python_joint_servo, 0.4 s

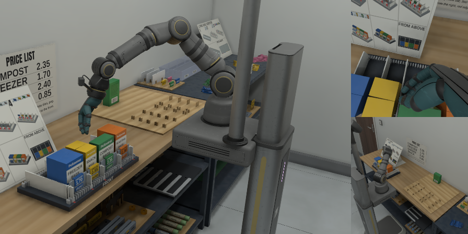R joints -21 41 40 85 -28 45 99, 373 439 175, -41 56 -72, 75 -25 -61, 5, tips 13 30 104, 18 48 106, 4 49 105. Torso joints 579. Base. Camera -457 1504 757, 40 -84 -36, -89 -45 6
arm.servo_j([-0.359, 0.716, 0.702, 1.486, -0.484, 0.791, 1.728])
arm.gripper.move(0.005)
arm.move_thumb(0.013, 0.030, 0.104)
arm.move_index(0.018, 0.048, 0.106)
arm.move_middle(0.004, 0.049, 0.105)
torso.move(0.579)
base.move(0.000, 0.000, 0.000)

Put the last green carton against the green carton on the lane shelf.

arm.servo_j([-0.316, 0.718, 0.720, 1.476, -0.467, 0.798, 1.675])
arm.gripper.move(0.023)
arm.move_thumb(0.013, 0.020, 0.104)
arm.move_index(0.018, 0.059, 0.105)
arm.move_middle(0.004, 0.059, 0.105)
